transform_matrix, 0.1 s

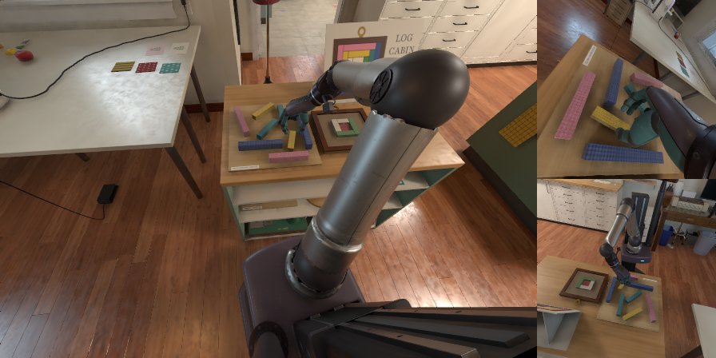R 512 -106 63, 0 1 -100, 43 90 1, 32, tips 15 23 124, 24 70 125, 7 71 125, -10 40 67, -21 39 59. Base. Camera 10 133 559, 53 -15 -83, -28 -96 0
matrix: -0.903 0.431 0.000 0.512 0.431 0.902 0.007 -0.106 0.003 0.006 -1.000 0.063; gripper: 0.032; thumb: 0.015 0.023 0.124; index: 0.024 0.070 0.125; middle: 0.007 0.071 0.125; ring: -0.010 0.040 0.067; little: -0.021 0.039 0.059
base: 0.000 0.000 0.000

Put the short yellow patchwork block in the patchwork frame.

matrix: -0.903 0.430 0.001 0.512 0.430 0.903 0.007 -0.106 0.002 0.007 -1.000 0.062; gripper: 0.033; thumb: 0.015 0.022 0.124; ring: -0.010 0.040 0.066; little: -0.021 0.039 0.060
